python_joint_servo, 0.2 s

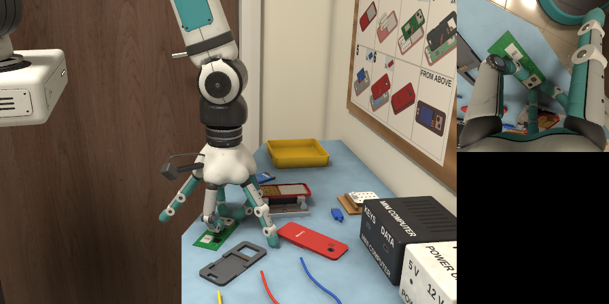R joints 24 38 123 -1 19 -76, 442 -171 4, 0 -1 -100, 60 80 0, 30, tips 0 -23 133, 103 -34 137, 12 19 133, -13 19 133, -99 -32 139. Torso joints 703. Camera 301 -857 400, 20 91 -35, 98 -21 -1
arm.servo_j([0.419, 0.661, 2.146, -0.015, 0.331, -1.329])
arm.gripper.move(0.030)
arm.move_thumb(0.000, -0.023, 0.133)
arm.move_index(0.103, -0.034, 0.137)
arm.move_middle(0.012, 0.019, 0.133)
arm.move_ring(-0.013, 0.019, 0.133)
arm.move_little(-0.099, -0.032, 0.139)
torso.move(0.703)

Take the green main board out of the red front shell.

arm.servo_j([0.421, 0.658, 2.143, -0.005, 0.342, -1.339])
arm.gripper.move(0.028)
arm.move_thumb(0.000, -0.021, 0.133)
arm.move_index(0.108, -0.035, 0.133)
arm.move_middle(0.012, 0.017, 0.133)
arm.move_ring(-0.012, 0.017, 0.133)
arm.move_little(-0.105, -0.034, 0.135)
